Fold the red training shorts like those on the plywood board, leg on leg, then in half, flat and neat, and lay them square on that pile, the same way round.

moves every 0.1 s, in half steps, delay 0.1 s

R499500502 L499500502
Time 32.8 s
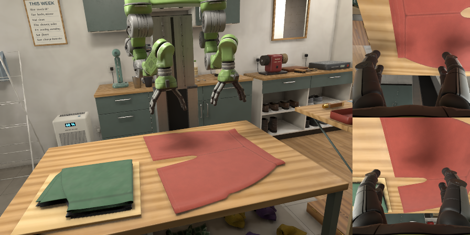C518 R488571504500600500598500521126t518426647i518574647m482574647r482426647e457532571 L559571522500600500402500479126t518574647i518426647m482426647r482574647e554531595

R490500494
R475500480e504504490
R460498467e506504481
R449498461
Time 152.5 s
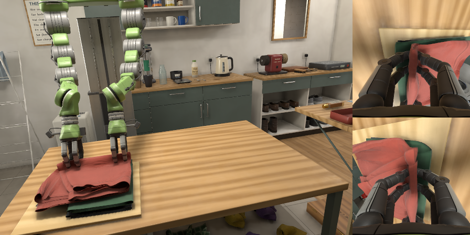C518 R397604448506593465485536592006t518491645i518513646m482512646r482491646e365534542 L440605456506594465515465408005t518514646i518494646m482494646r482514647e441534555

R498494506509500502500t500480501i500517501m500517501r500479500 L499492507507500501500t500515502i500477501m500477501r500515501
R499490504507500501500t500484502i500516502m500517502r500480501 L498490506507500501500t500513501i500479501m500479500r500515501
R499492504507500501500t500495501i500506501m500507501r500492501 L499492504509500502500t500504500i500492500m500492500r500506500
R499494504509500502500m500501500r500499500 L500492503509500502500i500499500m500499500r500501500
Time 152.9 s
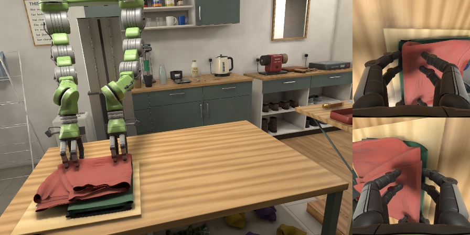C518 R397604450505595470485530594043t518470647i518529647m482530647r482470646e365532540 L440604457505595471515470406044t518530647i518470646m482470646r482529647e441533553

R499496504510500501500t500502500m500498500r500503500 L500496506509500502500t500498500m500503500
R499496504507500501500i500499500m500498500 L499496504507500501500i500502500
R499496504507500501500 L499498507507500501500
R499496507507500501500 L499496507506500500500
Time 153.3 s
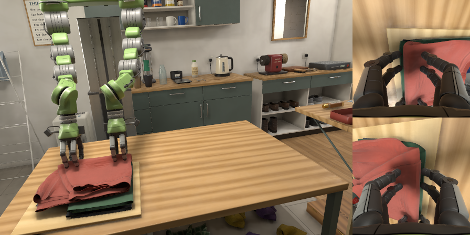C518 R397603450504597476484524596041t518471647i518529647m482529647r482472646e366530537 L440603458504597477516476404041t518528646i518471646m482471646r482529646e441530550

R498496509 L499494507504500501500
R499496510 L498496509
R498496511502500501500 L498496511
R498496514 L498498514
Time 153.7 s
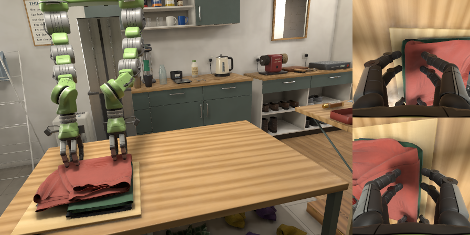C518 R396603452503598479484521597041t518471647i518528647m482528647r482472646e366529536 L439603460503598479516479404041t518528646i518471646m482472646r482528646e441530549

R497496519500500500500 L497496519
R496498523 L496498523
R494498524 L496498526
R495498527 L495496527
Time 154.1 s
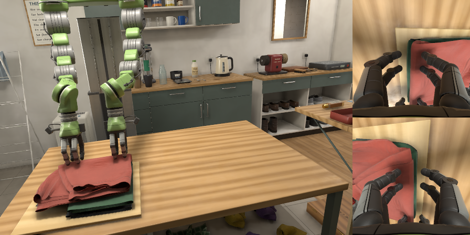C518 R396602456503598479484521597041t518471647i518528647m482528647r482472646e365532541 L439603463503598479516479404041t518528646i518471646m482472646r482528647e441533554

R495498527 L493498529
R495496527 L496498526
R494498524 L496500526
R496498523 L496498523
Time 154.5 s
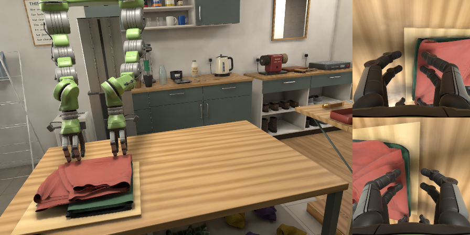C518 R395602461503598479485521597041t518471647i518528647m482528647r482472646e364534545 L438602468503598479516479404041t518528646i518471646m482472646r482529647e441535558

R497498519 L497498519
R497496516 L497496513
R498490511 L498490511
R498484509 L498482509
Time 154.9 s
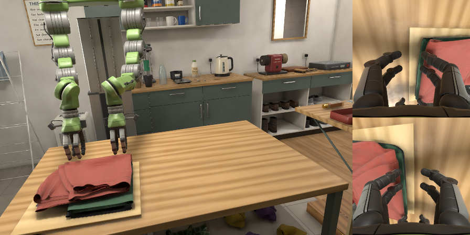C518 R394601465503598479485521597041t518471647i518528647m482528647r482472646e362535549 L437601472503598479516479404041t518528646i518471646m482472646r482529647e441537562

R499472507498500499500 L499472507
R499462507 L499462507498500499500
R499454507497500500500 L499452507
R500446506 L499448507497500500500
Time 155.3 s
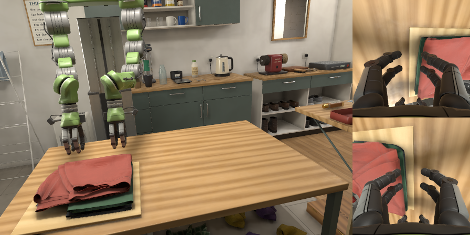C518 R393595465504598478485522596041t518471647i518528647m482528647r482472646e362535551 L437595473504598478516478404041t518528646i518471646m482472646r482529647e441537564

R499444504497500500500 L499442504497500500500
R500444503 L499446504498500499500
R500466503 L499464502498500499500
hold
